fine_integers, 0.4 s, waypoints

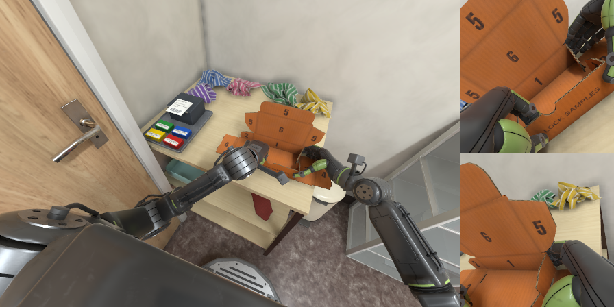R 521 -67 839, 2 87 -50, 100 -3 0, 96, tips 13 -19 119, 21 109 121, 4 106 126, -12 111 119, -28 107 100. L 466 57 829, 21 -1 -98, -97 13 -21, 0, tips 16 -40 124, 26 -54 126, 8 -53 125, -10 -43 56, -22 -41 51. Base. Camera 93 25 1335, 59 22 -78, 35 -94 0
52079,-6682,83925,-16116,-15580,-9276,9600,1297,-1948,11850,2057,10862,12126,379,10570,12573,-1243,11080,11898,-2794,10701,10009,46591,5739,82912,-19653,22446,-2182,0,1591,-4042,12397,2563,-5374,12599,806,-5275,12510,-1002,-4304,5572,-2187,-4141,5092,0,0,0

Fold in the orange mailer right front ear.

52094,-6631,83927,-16129,-15568,-9287,9600,1293,-1514,11994,2157,10662,12226,479,9270,12673,-1246,11085,11892,-2802,10683,10021,46505,5611,82800,-19632,22487,-2173,2233,1542,-2676,12398,2407,-6900,12615,860,-6616,12520,-1002,-4204,5772,-2087,-3941,5392,4,-3,2
